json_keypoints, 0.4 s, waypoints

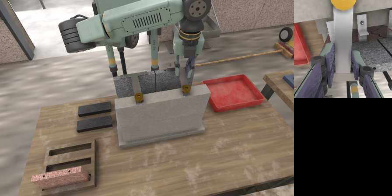R 521 265 285, -9 -1 -100, 11 -99 0, 25. Base. Camera 1032 191 711, -66 -8 -75, -8 100 -4
{"arm": {"points": [531.4, 266.7, 404.5, 518.1, 288.1, 284.9, 523.3, 242.9, 285.0]}, "base": [0.0, 0.0, 0.000]}

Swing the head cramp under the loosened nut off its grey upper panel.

{"arm": {"points": [535.1, 298.4, 405.2, 528.4, 312.5, 285.7, 521.3, 292.4, 285.7]}, "base": [0.0, -0.1, 0.000]}
